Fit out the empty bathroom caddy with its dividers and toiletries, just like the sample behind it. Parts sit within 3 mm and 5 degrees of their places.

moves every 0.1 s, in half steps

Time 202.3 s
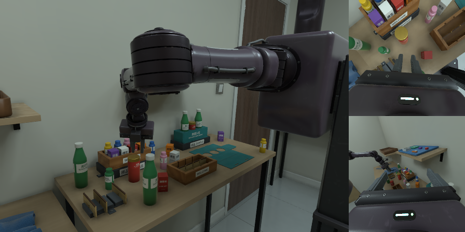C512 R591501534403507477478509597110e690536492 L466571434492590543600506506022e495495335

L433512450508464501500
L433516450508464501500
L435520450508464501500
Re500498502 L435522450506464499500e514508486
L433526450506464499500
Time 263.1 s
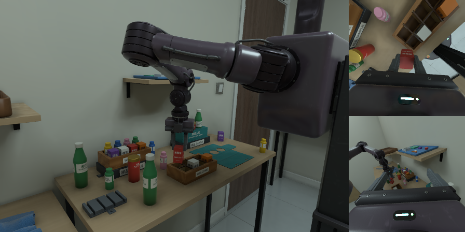C512 R591501534403507477478509597110e690536492 L508576456501600504597500475036e480481388

L554484542500534500500
L552488542500534500500
L551490540500536498500e518486564
L551492540502536498500e520488560
L552496542502534500500e522492562
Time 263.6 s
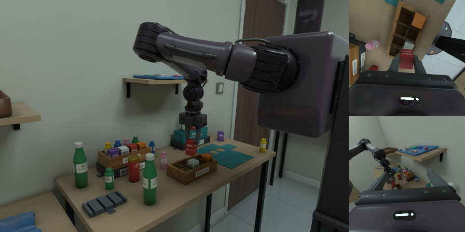C512 R591501534403507477478509597110e690536492 L523573469503600504583500445036e484478405

L551504540500532500500
L549510538500532500500
L540520531502526500500
L529528521502518500500
L513526506500510500500
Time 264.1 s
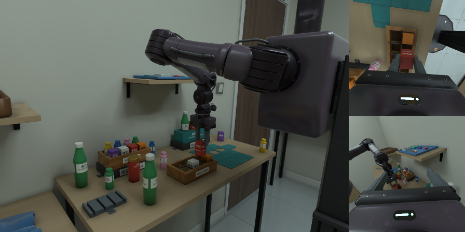C512 R591501534403507477478510597110e690536492 L534578478503600503568500426036e490479420

L502518500
hold
hold
hold
hold
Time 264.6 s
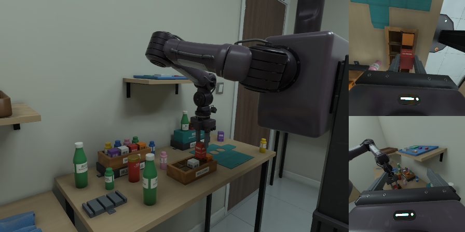C512 R591501534403507477478509597110e690536492 L534580478503600503567500426036e491481421

hold
L499518496
L499536496
L499550496
L500556498
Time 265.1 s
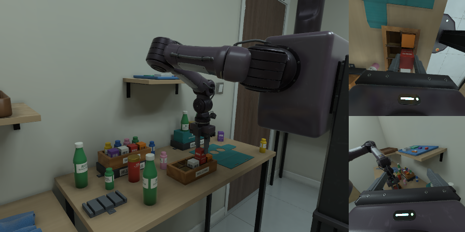C512 R591501534403507477478509597110e690536492 L534588478503600503567500426036e491485423

L502552498
L501540496
L499526496
L499516496
L500506498
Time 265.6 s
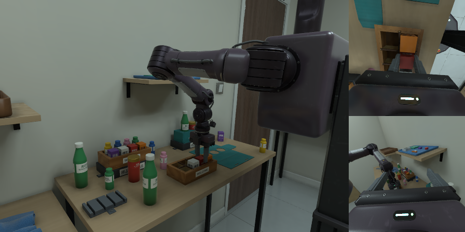C512 R591501534403507477478509597110e690536492 L534597478503600503567500426036e492491425

hold
hold
L500500498502500500510
hold
hold
hold
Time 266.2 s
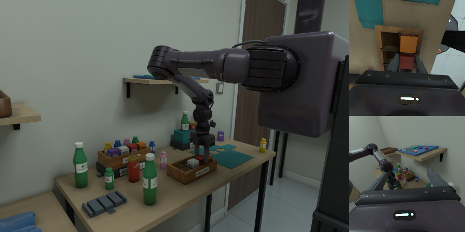C512 R591501534403507477478509597110e690536492 L534597478503600504567500426046e492491425

R500498498500500500460 L499496496
R498492502500504498460 L499482496
R497490508498510496460 L499464496
R494500519495518491500 L489444489502496498500
R492516531492524487500 L473432481505490495500
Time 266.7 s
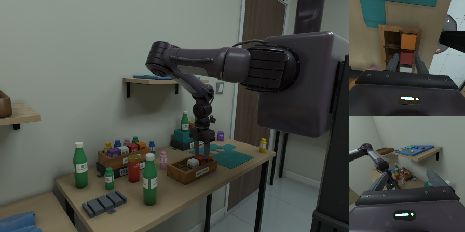C512 R590501537402510484486513598100e690536492 L533590477504600504568500427046e490487421

R490528535490528487460 L452428470511484495500e463458416
R491536537490532485469 L436432460515478492500
R491538537490532485500 L428438455517474490500
R491540539490532485500 L423444451519472490500
R493544541490532485500 L421448452519472492500
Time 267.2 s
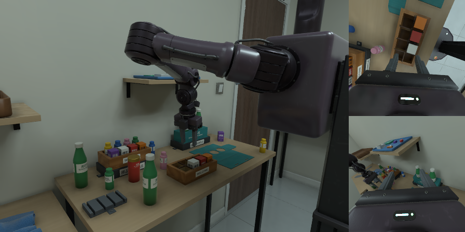C512 R588511549403523511516522596063e690537490 L516572467509598520582504443046e480480389

R495546539490530485500 L422450453519472492500
R495546541490530485500 L419452452519472490500
R495548539490532483500 L417456450519472490500
R495548539490532483500 L415460450519472492500
R495550539490532485500 L415462448519472492500
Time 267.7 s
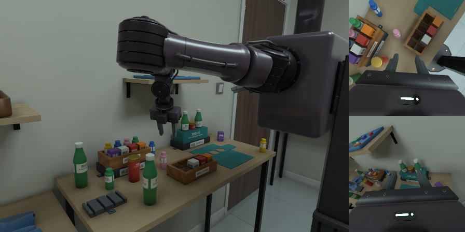C512 R586524560415539535547527584055e691534492 L493560454510591540595504468046e485487352

R497550539490530485500 L415466448521476491500
R499550538490530485500 L417476450521482491500
R499550538490532485500 L432494458517494492500
R497552539488532485500 L452510468511504495500
R497554539488530485500 L476518483
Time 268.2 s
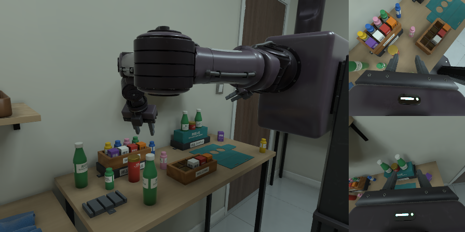C512 R585539571435555552573526564055e691526500 L473556442512582556598500479046e496495335

R499554536490530485500 L493518495
R500550534492530487500 L502508500500500500500
R504548534492528487500e461488543 L504500499
R506550531490528485500e440540534
R500556530488530485500
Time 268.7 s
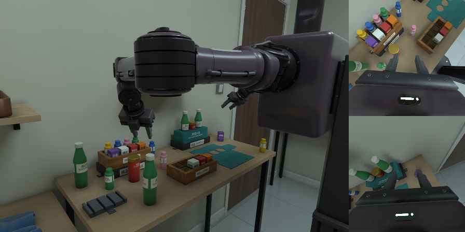C512 R585553582459567562590519538055e683520511 L472558441512582556598500479046e496495334

R496558533490530485500
R496560533490530485500
R498560533490530485500
R500562530490530485500 L502498498
R500566530490530485500
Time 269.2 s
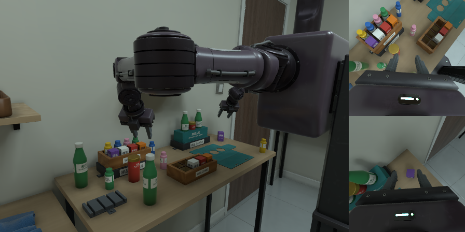C512 R584570592488577562599508509055e661533517 L472558442512582556598500479046e496495334

R500572530490530485500
R501572522493522489500
R503566510495512495500
R504548501
R504528499
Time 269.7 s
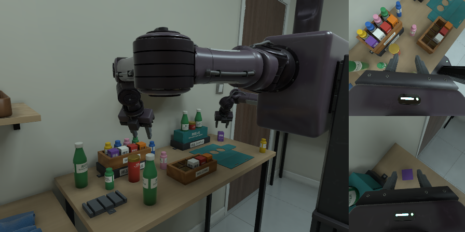C512 R583588597505582558600499492055e650536519 L472558442512582556598500479046e496495334

R504512498
hold
hold
hold
hold
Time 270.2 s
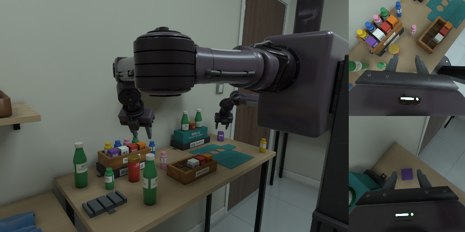C512 R583590597505581558600500492055e651536519 L472558441512582556598500479046e496495334

hold
hold
R504498498 L504498499
hold
R504498498
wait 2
R502510502500500500497
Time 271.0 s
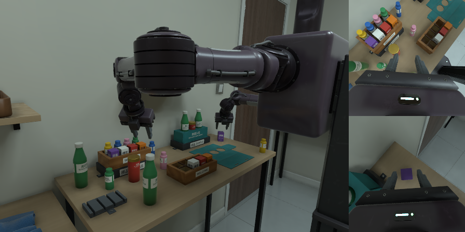C512 R584590597505581558600500492055e651536518 L472558442512582556598500479046e496495334

R501524506500498500496
R501532506
R501534504502498500497
R500526502
R502514500500500502497
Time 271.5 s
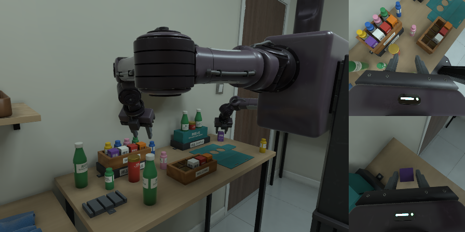C512 R583598598504581558600500493045e651536519 L472558442512582556598500479046e496495334

R502504498
R502500498500500500497
hold
R502498498500500500497
hold
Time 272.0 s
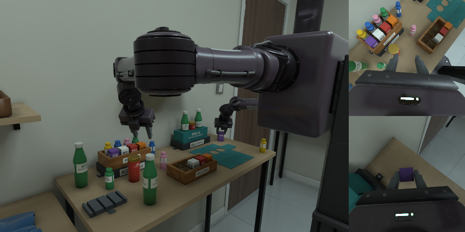C512 R583599598504581558600500493039e651536518 L472558442512582556598500479046e496495334

R502500498500500500497
hold
R502500498500500500497
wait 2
R501482494500498500500
R496466484500494500500
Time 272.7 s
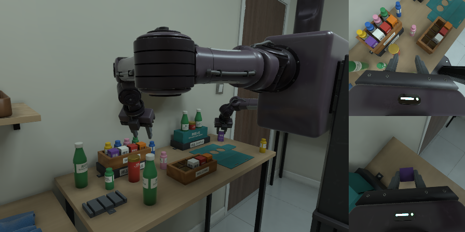C512 R583598597504581558600500494036e652536518 L472558442512582556598500479046e496495334

R483458464500482500500
R471460443500472500500
R465464432500466500500
R460470426500464500500
R460474426500462500500
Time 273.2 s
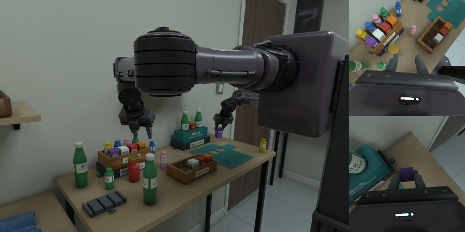C512 R575588583489581557598499520036e657535517 L472558441512582556598500479046e496495334

R460478426500462500500 L502498500
R461480428500464500500e509504495
R460482426498464500500
R462482424498462500500
R462482424500462500500
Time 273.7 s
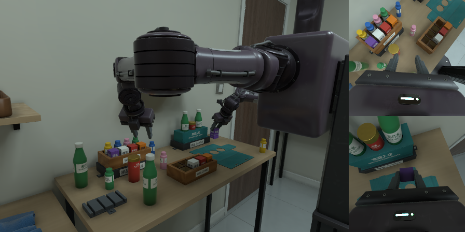C512 R564583562470581549585499553036e661534516 L472558442512582556598500479046e496495334

R462484424500464502500
R462486426500464502500
R462486426500462500500
R462484424500462500500
R464486424500464500500
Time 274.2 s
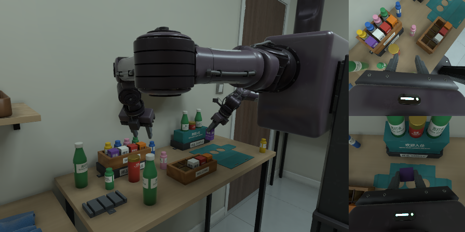C512 R553579542454581536561499579036e660535517 L472558442512582556598500479046e496495334

R464488424498464500500
R464488422498462500500
R464488424500462500500
R464488422500462500500
R466490422500464500500
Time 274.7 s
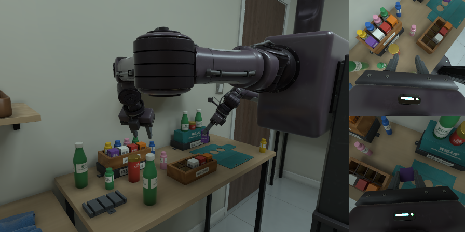C512 R542576520445581517529499596036e653537517 L472558442512582556598500479046e496495334

R466490424500464502500e461518495
R466490424498462500500
R468490423498464500500
R466490424500464500500
R468492421500462500500e451492508
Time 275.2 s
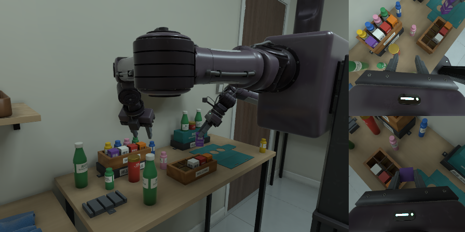C512 R532574499442581497495500600036e641540517 L472558442512582556598500479046e496495334

R468492421500462502500e451486510
R470494423500464502500e446488507
R470496423498464500500e442484507
R470496425500464500500e440486502
R470496425500462500500e437490494
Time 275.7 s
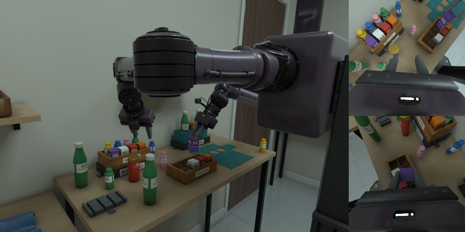C512 R523573480446581479464500593036e626536519 L472558441512582556598500479046e496495334

R470500423498462500500e435482496
R471504427500464500500e437480494
R478512438500470500500e448492486
R484518450500476500500
R493520473500486502500
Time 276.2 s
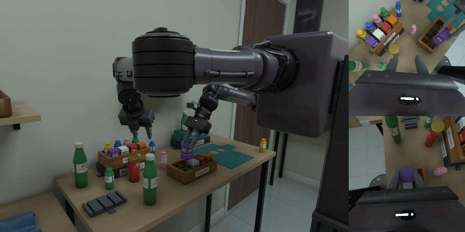C512 R514576460457582462434500575036e611534516 L472558441512582556598500479046e496495334

R499514492
R504508499
hold
hold
hold
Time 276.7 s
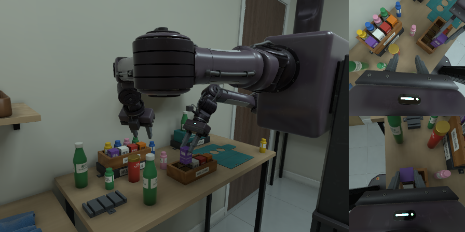C512 R514578459457581461433499574036e611535515 L472558442512582556598500479046e496495334

R504498499
hold
hold
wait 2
R502516500
R504536499
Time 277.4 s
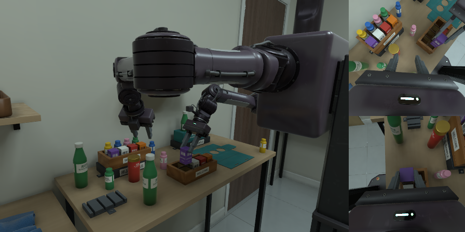C512 R514580459457581461433499574036e611535515 L472558441512582556598500479046e496495334

R504550501
R502554504498502500500
R504550501
R504540499
R504528499
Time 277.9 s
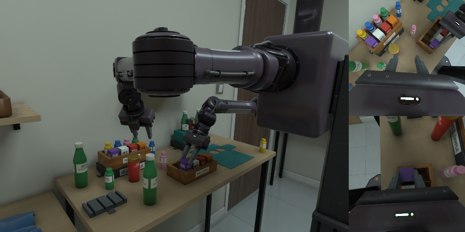C512 R514593459457581461433500574036e614540512 L472558442512582556598500479046e496495334

R502516500
R502506500
hold
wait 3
R504498501
hold
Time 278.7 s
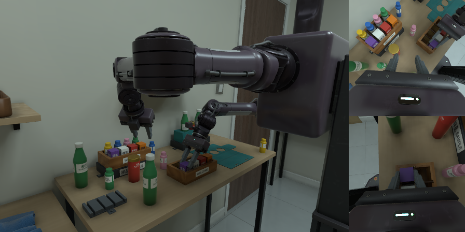C512 R514596459456581461433500574036e615540512 L472558441512582556598500479046e496495334

hold
hold
R502498500500500500510
hold
hold
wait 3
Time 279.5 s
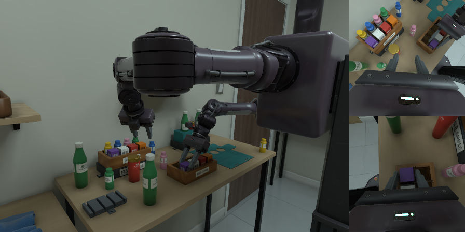C512 R514596459457581461433500574046e615540512 L472558442512582556598500479046e496495334

R504490499
R504474499
R507460509500502500500
R513452527500506500500
R527454551500514500500
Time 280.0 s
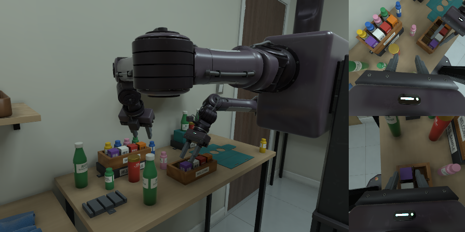C512 R515588462456581462435500576046e616538515 L472558441512582556598500479046e496495334

R540462574500522500500
R548470589500526500500
R552476594500526500500
R556478594500528498500
R560480591500530498500
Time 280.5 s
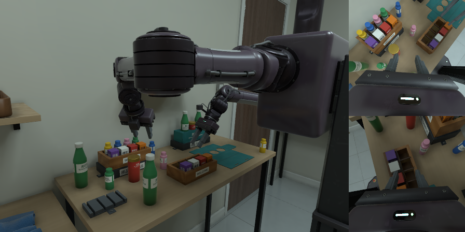C512 R528580485448581473455501589046e635533522 L472558442512582556598500479046e496495334

R562482589502530500500e582482508
R565484586502530500500
R571486584500530500500
R575486583500530500500
R579486579500532498500
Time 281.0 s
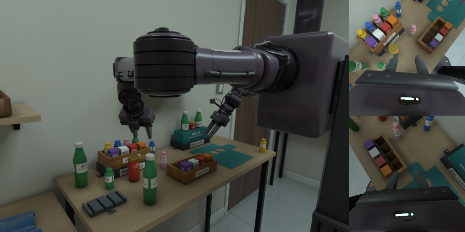C512 R546576509443582490482500598046e660525523 L472558442512582556598500479046e496495334

R580488577500532498500
R584490572500530500500
R587490568500532500500
R591490563500532498500
R594490559500530498500
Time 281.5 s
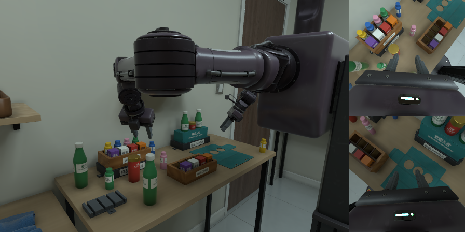C512 R569573529444583507513501599046e682507516 L472558442512582556598500479046e496495334

R598492554500524500500
R599492550500518500500
R600494544500510500500
R602496538500500500500
R603496533502490498500
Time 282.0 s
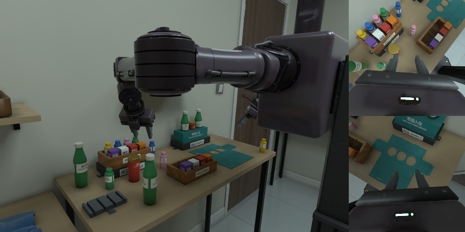C512 R594571541446583514527501596046e695479503 L472558442512582556598500479046e496495334

R604496527502482498500e513442458
R605498521500476500500
R607500517500472500500
R606504513500472498500
R608506509500472498500
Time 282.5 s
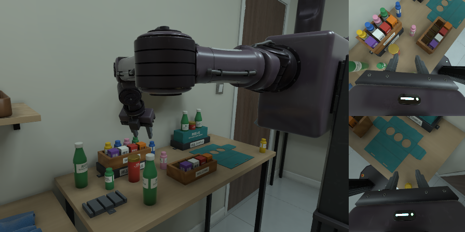C512 R625571548445583502504500600046e697465494 L472558442512582556598500479046e496495335

R603510505500472500500
R595514502500474500500
R573526501500480498500
R542540499500490498500
R516542498
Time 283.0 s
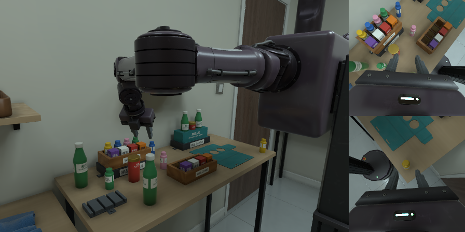C512 R647576549446584492484500599046e695465497 L472558442512582556598500479046e496495335

R504530498
R499516496500500500500
R502504498
hold
hold
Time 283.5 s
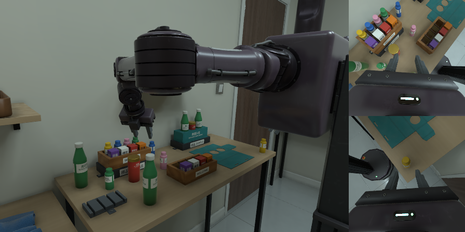C512 R648582549446584491484500599046e695467498 L472558442512582556598500479046e496495335

hold
hold
R498498496
hold
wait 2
R485508494
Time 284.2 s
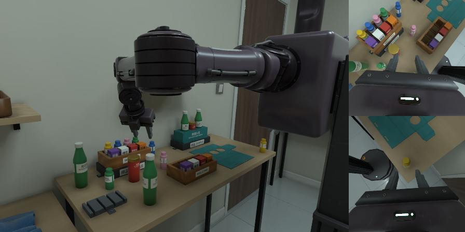C512 R647582549446584491484500599046e695467498 L472558442512582556598500479046e496495335

R467516492
R454526488
R450530486
R452530488
R463526491500500500474
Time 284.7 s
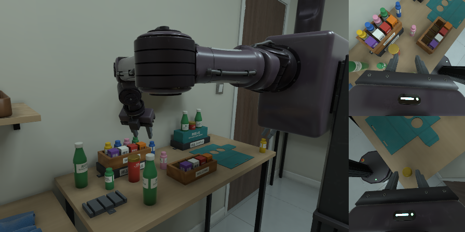C512 R636589547446584491484500599046e694474502 L472558442512582556598500479046e496495335

R479520493
R491516495
hold
hold
hold
